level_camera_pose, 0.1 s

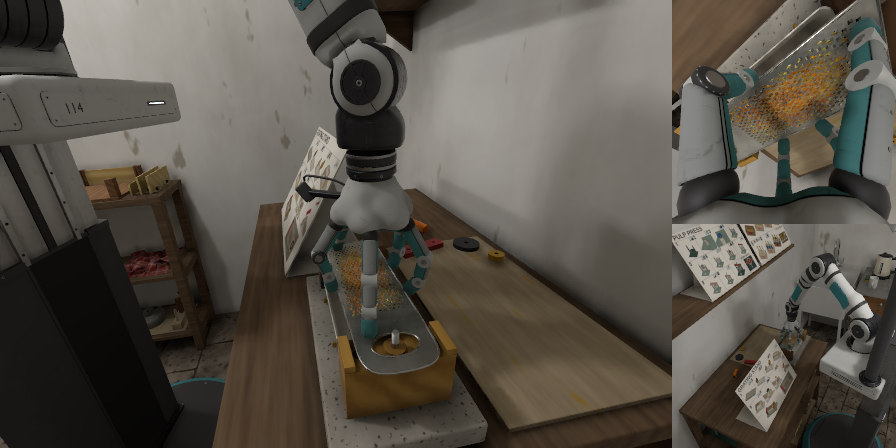R 38 243 364, 1 100 3, 99 -1 17, 91, tips 0 -58 147, 97 -33 141, 31 41 146, -30 41 147, -97 -32 142. Base. Camera 361, -2 40 92, 100 6 0
R510561341501600503599499517091t500500500i500500500m500500500r500500500l500500500 B500500500

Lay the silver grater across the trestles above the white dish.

R510559341502600502599497517076t500525495i494503504m503484497r497481497l504501502
